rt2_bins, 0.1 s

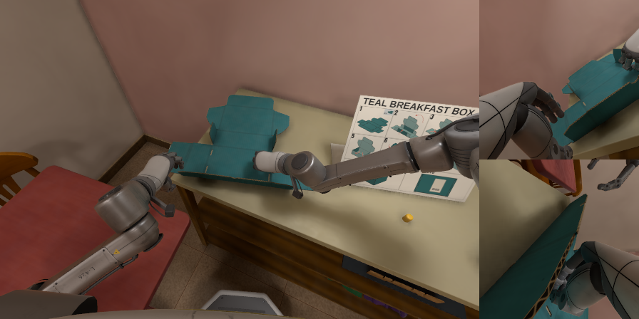R 616 -54 22, 67 -5 -74, 9 100 1, 0, tips 17 42 133, 24 52 134, 6 55 135, -12 54 132. L 480 227 106, 38 -3 -93, -92 8 -38, 47, tips 13 -19 134, 25 -83 135, 7 -82 135, -11 -83 131. Base. Head 4 52. Camera 127 6 662, 61 4 -79, 7 -100 0

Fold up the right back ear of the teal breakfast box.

0 129 129 143 128 128 128 255 128 127 128 128 129 128 128 128 128 128 129 128 128 128 128 128 128 128 140 128 128 128 128 128 128 128 128 128 128 128 128 128 128 128 128 128
